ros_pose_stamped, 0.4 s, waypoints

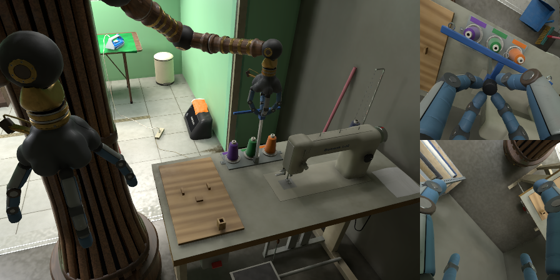R 678 -2 553, 0 0 -100, 0 100 0, 195, tips 0 -110 179, 109 0 179, 0 109 179, -109 0 179. L 228 794 308, 1 0 -100, -88 48 -1, 30, tips 0 28 179, 25 -6 178, 0 -22 176, -21 -5 176. Base. Camera 1165 37 1010, -71 37 -60, 45 89 3
right_pose: {position: {x: 0.6783, y: -0.0022, z: 0.5530}, orientation: {x: 0.000, y: -1.000, z: 0.001, w: 0.001}}
right_gripper: {position: 0.1954}
right_thumb: {thumb_x: 0.0000, thumb_y: -0.1096, thumb_z: 0.1789}
right_index: {index_x: 0.1094, index_y: 0.0000, index_z: 0.1790}
right_middle: {middle_x: 0.0000, middle_y: 0.1094, middle_z: 0.1790}
right_ring: {ring_x: -0.1094, ring_y: 0.0000, ring_z: 0.1790}
left_pose: {position: {x: 0.2283, y: 0.7938, z: 0.3077}, orientation: {x: -0.509, y: 0.861, z: -0.003, w: 0.004}}
left_gripper: {position: 0.0303}
left_thumb: {thumb_x: 0.0000, thumb_y: 0.0282, thumb_z: 0.1788}
left_index: {index_x: 0.0248, index_y: -0.0064, index_z: 0.1778}
left_middle: {middle_x: 0.0003, middle_y: -0.0218, middle_z: 0.1759}
left_ring: {ring_x: -0.0210, ring_y: -0.0051, ring_z: 0.1756}
base: {forward: 0.0000, left: 0.0000, turn_left: 0.000}

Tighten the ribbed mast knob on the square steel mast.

right_pose: {position: {x: 0.6783, y: -0.0020, z: 0.5529}, orientation: {x: 0.000, y: -1.000, z: 0.001, w: 0.000}}
left_pose: {position: {x: 0.2284, y: 0.7934, z: 0.3075}, orientation: {x: -0.508, y: 0.861, z: -0.002, w: 0.003}}
left_gripper: {position: 0.0269}
left_thumb: {thumb_x: 0.0000, thumb_y: 0.0231, thumb_z: 0.1787}
left_index: {index_x: 0.0218, index_y: -0.0004, index_z: 0.1788}
left_middle: {middle_x: 0.0002, middle_y: -0.0227, middle_z: 0.1787}
left_ring: {ring_x: -0.0217, ring_y: -0.0001, ring_z: 0.1786}
base: {forward: 0.0000, left: -0.0001, turn_left: 0.000}
